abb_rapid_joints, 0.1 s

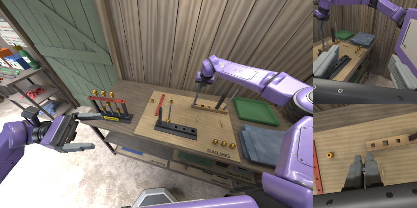R joints 121 43 54 77 72 77 30, 675 -349 266, 42 -17 -89, -36 -93 1, 9. L joints 149 116 41 136 -5 -76 132, 326 183 375, 1 -100 -7, -100 0 -8, 94. Torso joints 816. Base. Head -5 46. Camera 130 -7 683, 69 -6 -72, -9 -100 0
T_ROB_R: MoveAbsJ [120.8,43.5,54.1,76.7,71.6,76.9,30.1], vmax, fine, tool0;
T_ROB_R: g_MoveTo 9.5;
T_ROB_L: MoveAbsJ [149.4,116.1,40.9,136.0,-4.6,-76.3,132.1], vmax, fine, tool0;
T_ROB_L: g_MoveTo 94.0;
Set_torso [816.2];
Set_base [0.0,0.0,0.0];
Set_head [-4.9,45.9];

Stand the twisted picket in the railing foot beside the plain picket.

T_ROB_R: MoveAbsJ [126.5,46.0,53.0,93.1,67.0,80.4,41.9], vmax, fine, tool0;
T_ROB_R: g_MoveTo 0.4;
T_ROB_L: MoveAbsJ [149.3,116.3,41.1,136.0,-4.6,-76.4,132.2], vmax, fine, tool0;
Set_head [-5.0,45.9];
